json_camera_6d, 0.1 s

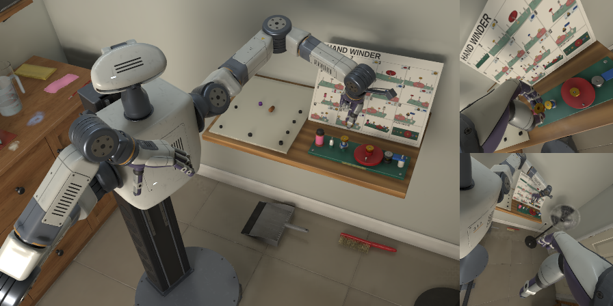R -153 56 1006, 8 71 70, 83 -44 35, 96, tips 15 -12 123, 21 106 124, 4 106 125, -13 107 122, -28 104 102. L 406 -104 1532, -15 82 55, -34 48 -81, 18, tips 16 -29 124, 24 -63 126, 6 -63 125, -10 -42 56, -22 -42 51. Base. Camera 1186, -9 -71 -70
{"right": {"position": [-0.153, 0.056, 1.006], "rotation": [-0.559, -0.549, 0.622, 0.825, -0.444, 0.349], "gripper": 0.096, "thumb": [0.015, -0.012, 0.123], "index": [0.021, 0.106, 0.124], "middle": [0.004, 0.106, 0.125], "ring": [-0.013, 0.107, 0.122], "little": [-0.028, 0.104, 0.102]}, "left": {"position": [0.406, -0.104, 1.532], "rotation": [0.928, 0.306, -0.211, -0.341, 0.476, -0.810], "gripper": 0.018, "thumb": [0.016, -0.029, 0.124], "index": [0.024, -0.063, 0.126], "middle": [0.006, -0.063, 0.125], "ring": [-0.010, -0.042, 0.056], "little": [-0.022, -0.042, 0.051]}, "base": [0.000, 0.000, 0.000]}

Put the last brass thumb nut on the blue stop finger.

{"right": {"position": [-0.152, 0.056, 1.006], "rotation": [-0.559, -0.549, 0.621, 0.825, -0.444, 0.349], "gripper": 0.096, "thumb": [0.015, -0.012, 0.123], "index": [0.021, 0.106, 0.124], "middle": [0.004, 0.106, 0.125], "ring": [-0.013, 0.107, 0.122], "little": [-0.028, 0.104, 0.102]}, "left": {"position": [0.454, -0.078, 1.509], "rotation": [0.936, 0.221, -0.272, -0.349, 0.504, -0.790], "gripper": 0.004, "thumb": [0.016, -0.043, 0.120], "index": [0.023, -0.055, 0.124], "middle": [0.006, -0.057, 0.123], "ring": [-0.011, -0.042, 0.057], "little": [-0.021, -0.042, 0.051]}, "base": [0.000, 0.000, 0.000]}
